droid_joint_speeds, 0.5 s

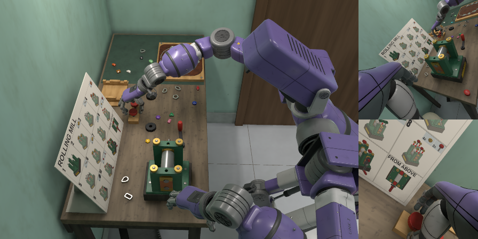R joints 126 42 -109 70 74 -42 40, 703 -264 51, 0 0 -100, 100 0 0, 45, tips 15 17 124, 24 77 126, 6 77 125, -10 40 66. L joints 133 84 -72 113 107 -78 -7, 448 310 273, 0 0 -100, -77 64 0, 96, tips 15 12 123, 21 -106 124, 4 -106 125, -13 -107 122. Torso joints 316. Base. Camera 471 720 1095, 2 -67 -74, -100 -3 -1

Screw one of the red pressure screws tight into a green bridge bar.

[0.00, 0.00, 0.00, 0.00, 0.00, 0.00, 0.00, 0.72, 0.000, 0.026, -0.004, -0.001, -0.019, -0.002, 0.000, -0.017, -0.003, 0.000, -0.001, -0.003, 0.00, 0.00, 0.00, 0.00, 0.00, 0.00, 0.00, 0.00, 0.000, 0.000, 0.000, 0.000, 0.000, 0.000, 0.000, 0.000, 0.000, 0.000, 0.000, 0.000, 0.000, 0.000, 0.000, 0.000]
